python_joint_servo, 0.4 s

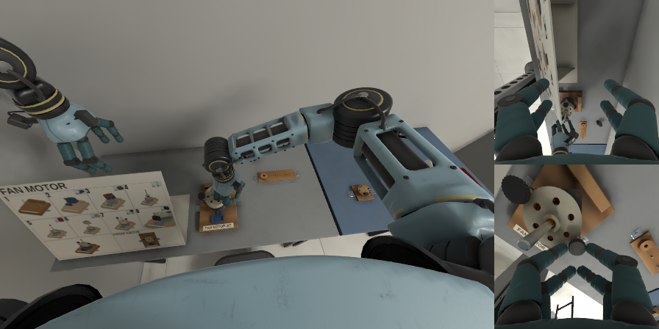R joints 86 11 -107 102 -95 77 -44, 348 15 910, -6 -6 -100, 72 -70 0, 24, tips 19 -20 131, 19 20 131, -19 8 127, -19 -8 127. L joints 120 72 -108 114 -78 96 39, 420 312 1115, 0 0 -100, 100 -3 0, 77, tips 18 47 131, 19 -47 131, -19 -47 131, -19 46 131. Torso joints 763. Base. Head -8 57. Camera 123 -8 1449, 53 -8 -84, -14 -99 0
right.servo_j([1.493, 0.200, -1.870, 1.781, -1.654, 1.338, -0.770])
right.gripper.move(0.024)
right.move_thumb(0.019, -0.020, 0.131)
right.move_index(0.019, 0.020, 0.131)
right.move_middle(-0.019, 0.008, 0.127)
right.move_ring(-0.019, -0.008, 0.127)
left.servo_j([2.087, 1.255, -1.878, 1.985, -1.356, 1.675, 0.688])
left.gripper.move(0.077)
left.move_thumb(0.018, 0.047, 0.131)
left.move_index(0.019, -0.047, 0.131)
left.move_middle(-0.019, -0.047, 0.131)
left.move_ring(-0.019, 0.046, 0.131)
torso.move(0.763)
base.move(0.000, 0.000, 0.000)
head.move(-0.138, 0.998)

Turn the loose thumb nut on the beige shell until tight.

right.servo_j([1.543, 0.180, -1.917, 1.779, -1.698, 1.317, -1.806])
right.gripper.move(0.025)
right.move_index(0.019, 0.021, 0.131)
right.move_middle(-0.019, 0.016, 0.129)
right.move_ring(-0.019, -0.016, 0.129)
left.servo_j([2.086, 1.254, -1.879, 1.984, -1.356, 1.675, 0.688])
left.move_index(0.019, -0.046, 0.131)
left.move_middle(-0.019, -0.046, 0.131)
